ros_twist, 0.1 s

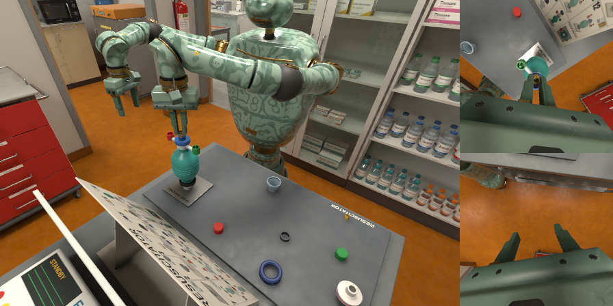R 557 -282 237, 0 0 -100, 95 33 0, 70. L 579 34 281, 0 1 -100, 63 -78 0, 12. Base. Camera 925 489 625, -62 -49 -61, -63 77 2

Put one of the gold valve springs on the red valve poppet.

right_twist: {linear: {x: 0.000, y: 0.000, z: 0.000}, angular: {x: 0.00, y: 0.00, z: 0.00}}
right_gripper: {position: 0.070}
left_twist: {linear: {x: -0.046, y: -0.207, z: 0.050}, angular: {x: -0.03, y: 0.01, z: -0.04}}
left_gripper: {position: 0.009}
cmd_vel: {linear: {x: 0.000, y: 0.000}, angular: {z: 0.00}}
